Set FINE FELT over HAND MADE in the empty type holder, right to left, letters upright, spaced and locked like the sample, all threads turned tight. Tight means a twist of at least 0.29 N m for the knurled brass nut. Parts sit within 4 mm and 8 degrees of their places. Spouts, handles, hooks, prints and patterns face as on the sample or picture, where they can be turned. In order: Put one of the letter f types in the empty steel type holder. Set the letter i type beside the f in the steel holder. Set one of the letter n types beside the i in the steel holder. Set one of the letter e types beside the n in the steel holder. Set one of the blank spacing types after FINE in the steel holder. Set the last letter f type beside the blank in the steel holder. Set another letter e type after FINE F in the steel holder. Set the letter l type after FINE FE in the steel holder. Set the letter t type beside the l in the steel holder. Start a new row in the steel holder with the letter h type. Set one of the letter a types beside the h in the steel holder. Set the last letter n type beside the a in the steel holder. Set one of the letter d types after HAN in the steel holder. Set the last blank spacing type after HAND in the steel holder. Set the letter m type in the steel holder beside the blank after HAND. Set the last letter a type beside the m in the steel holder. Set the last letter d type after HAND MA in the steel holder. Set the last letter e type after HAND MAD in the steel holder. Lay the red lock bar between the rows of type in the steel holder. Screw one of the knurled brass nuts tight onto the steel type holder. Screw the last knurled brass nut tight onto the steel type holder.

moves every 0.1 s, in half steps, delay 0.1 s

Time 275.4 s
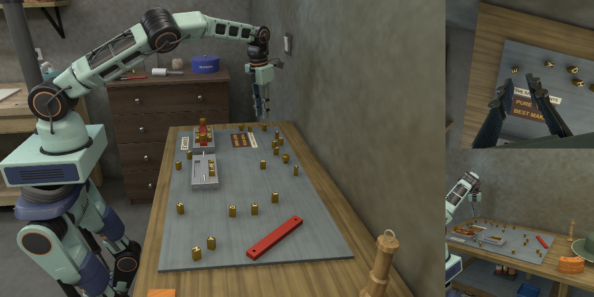C526 R535607544509599506550500413028e457527490

R514526518501508496500
R506514502
R503506499501500498500
hold
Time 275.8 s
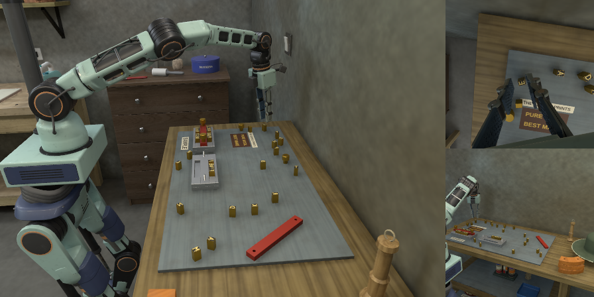C526 R537611547511599506546500411028e458530493

hold
R500498500
hold
R500502500
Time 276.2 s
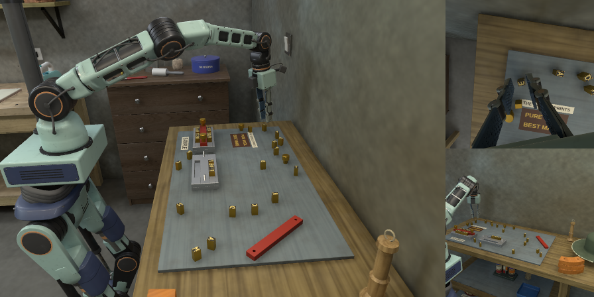C526 R537611546511599506546500411028e458530492

R500510500
R500520500
R500524500
R500524500
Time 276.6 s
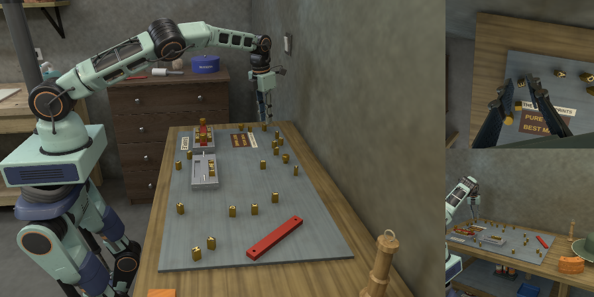C526 R537614547511599506547500411028e458530492

R500518500
R500512500
R501506498
hold
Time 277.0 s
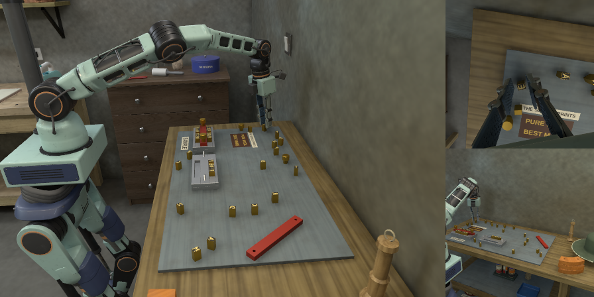C526 R537617546511599506547500412028e459532492

hold
hold
R500500500500500500481
hold
hold
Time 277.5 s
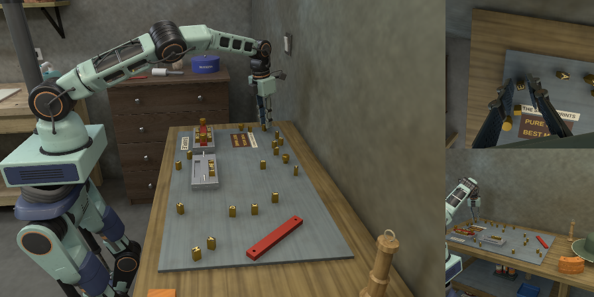C526 R537617546511599506547500411019e459532492

hold
hold
hold
R500494500500500500494
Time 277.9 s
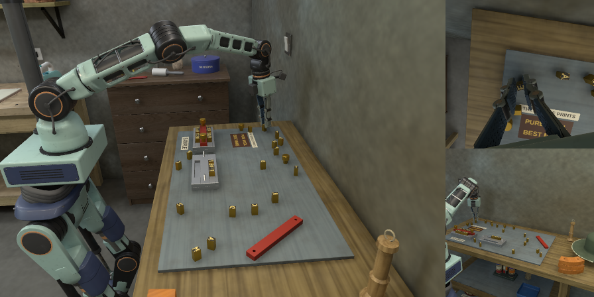C526 R537617546511599506547500411015e459532492

R498482499
R493466491500496500500
R482454474500488500500
R468454449500478500500e483442433
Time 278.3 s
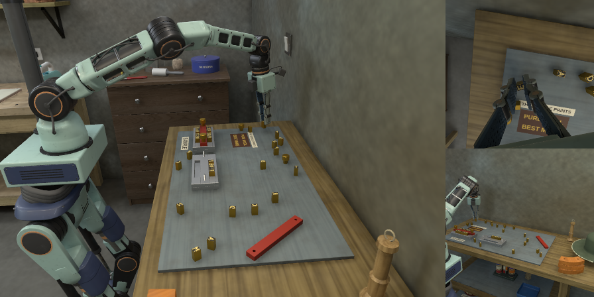C526 R536612545511599506549500413015e458529491

R451464426500466500500e474434406
R439478408501458503500
R433490402501456503500
R431498399499456502500
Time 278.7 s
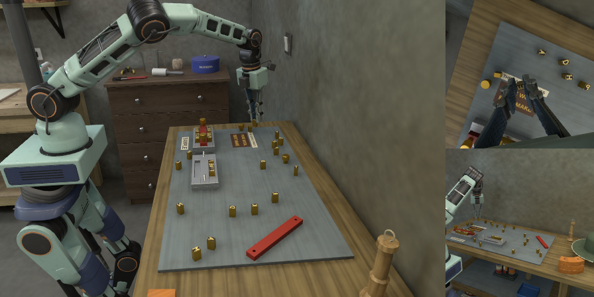C526 R525605528510599510570500429015e451515473

R432500397499454504500
R432500397499454504500e451470409
R433500400499456502500e448476412
R433500400499454502500
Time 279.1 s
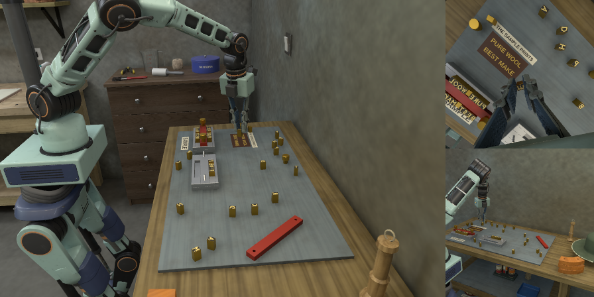C526 R509605506506599512590500456015e440505452

R432500397499454502500
R433500400499456502500
R435500402499456502500
R448502418500462504500e452504441
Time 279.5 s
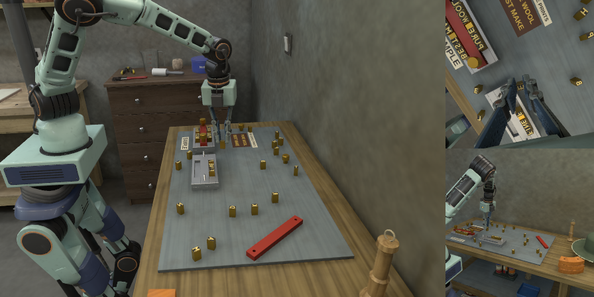C526 R492605482502599514600499493015e422499432

R461504438501472503500e466508455
R477504464499484502500e480506475
R490502486
hold
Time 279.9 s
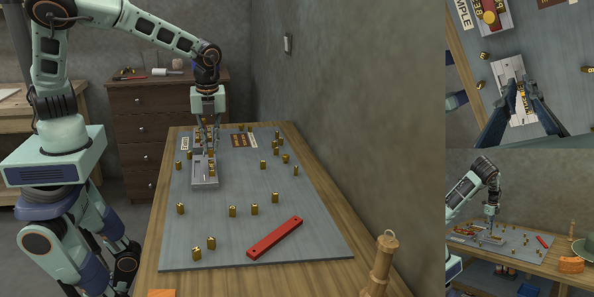C526 R486605473498599514600500507015e416500426

hold
hold
R500514500
R500526500
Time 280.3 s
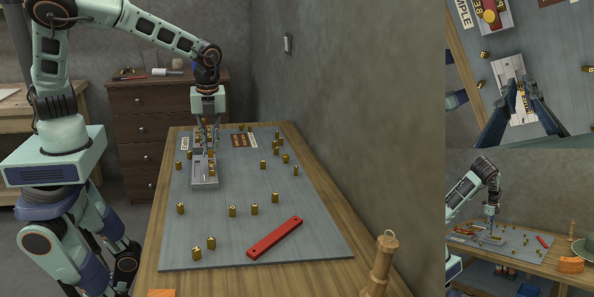C526 R486606473498599514600501507015e416500426

R503528499
R501522498
R499518497
R499514497
